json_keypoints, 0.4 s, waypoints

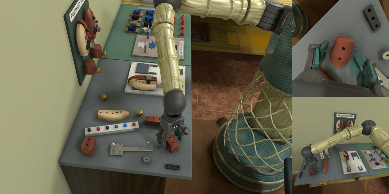R 785 -248 35, -1 0 -100, 94 -35 -1, 71. Base. Camera 1351 99 953, -53 -46 -71, -66 75 2
{"arm": {"points": [785.9, -248.4, 155.3, 742.3, -232.1, 35.7, 827.8, -264.1, 35.0]}, "base": [0.0, 0.0, 0.000]}

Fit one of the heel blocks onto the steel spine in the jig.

{"arm": {"points": [785.6, -247.6, 147.6, 742.2, -231.3, 27.9, 827.7, -263.3, 27.4]}}
